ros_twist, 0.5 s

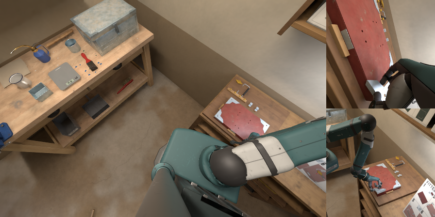R 302 -277 63, -11 -48 -87, 97 -24 1, 12, tips 18 28 107, 17 64 109, 7 45 63. Camera -9 196 907, 33 15 -93, 41 -91 0

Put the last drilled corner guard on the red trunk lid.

twist: {linear: {x: 0.011, y: 0.008, z: -0.022}, angular: {x: -0.01, y: 0.00, z: 0.04}}
gripper: {position: 0.000}
thumb: {thumb_x: 0.000, thumb_y: 0.000, thumb_z: 0.000}
index: {index_x: 0.000, index_y: 0.000, index_z: 0.000}
middle: {middle_x: 0.000, middle_y: 0.000, middle_z: 0.000}
